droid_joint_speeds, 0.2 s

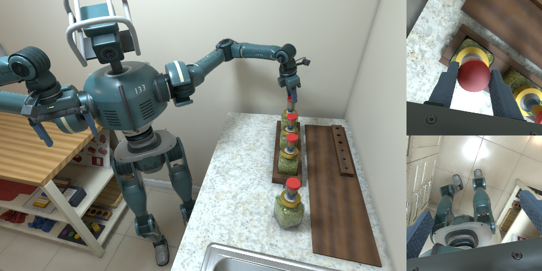R joints 143 41 -102 110 -44 99 -111, 321 -147 396, 0 0 -100, 0 -100 0, 110. L joints 82 129 -77 101 -95 87 52, 141 686 205, 5 24 -97, 98 -20 0, 39. Torso joints 486. Base. Camera 937 92 761, -77 16 -61, 29 95 -11

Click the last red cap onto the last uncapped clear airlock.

[0.00, 0.00, 0.00, 0.00, 0.00, 0.00, 0.00, 0.00, 0.01, 0.00, -0.10, 0.01, -0.02, -0.09, 0.01, 0.75, 0.000, 0.000, 0.000, 0.00]
